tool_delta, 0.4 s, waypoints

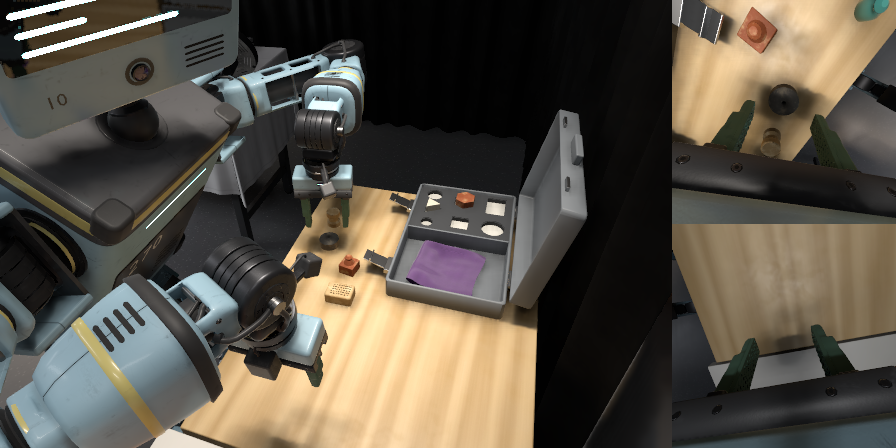R -94 529 352, 6 98 18, 95 0 -32, 61. L -58 597 745, 0 100 0, -100 0 8, 65. Base. Camera 667, -4 63 77, 100 7 0

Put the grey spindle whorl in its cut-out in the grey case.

R500500500500500500500 L501499545500500500500 B500500500
